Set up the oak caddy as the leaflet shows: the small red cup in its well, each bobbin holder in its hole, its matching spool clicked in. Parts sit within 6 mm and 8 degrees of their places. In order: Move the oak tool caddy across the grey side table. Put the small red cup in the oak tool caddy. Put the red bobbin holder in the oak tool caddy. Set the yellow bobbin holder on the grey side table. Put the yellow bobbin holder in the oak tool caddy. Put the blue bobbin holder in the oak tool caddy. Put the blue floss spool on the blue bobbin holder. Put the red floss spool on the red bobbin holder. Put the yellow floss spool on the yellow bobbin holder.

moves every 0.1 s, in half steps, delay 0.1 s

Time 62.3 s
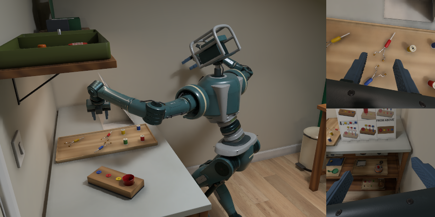C521 R537607743414542471461484591110e643625737 L415637579492587549599501515050e486608521

L507530543514534501500
L508538538514534498500
L506552529513530497500
L504562520509526498500
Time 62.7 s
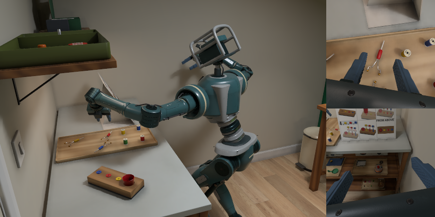C521 R537607743414542471461484591110e643625737 L417644588506581558600500490050e481613524

L502558512504516499500
L501548504
L500528500
hold
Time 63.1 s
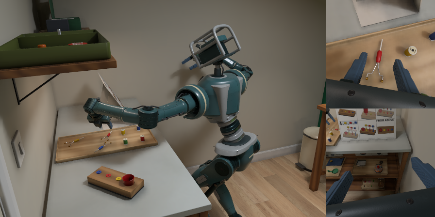C521 R537607743414542471461484591110e643625737 L417655590512579560598500480050e479615525

hold
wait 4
L502498499
hold
L500500500
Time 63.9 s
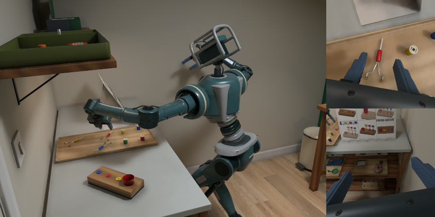C521 R537607743414542471461484591110e643625737 L418656590512579560598500481050e479615525

hold
L500502503500500500476
L502510509
L505524519
L506538526
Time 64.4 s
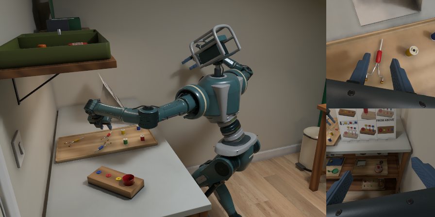C521 R537607743414542471461484591110e643625737 L418657591512579560598500481034e479615525

L505546527
L503542519
L501532507
L501522502
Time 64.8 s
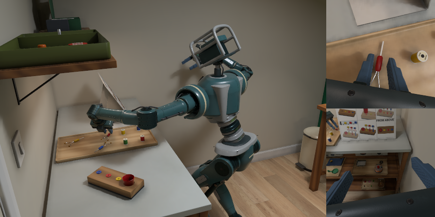C521 R537607743414542471461484591110e643625737 L419666596512579560598500481026e478616526

L500518500
L500512500
hold
hold
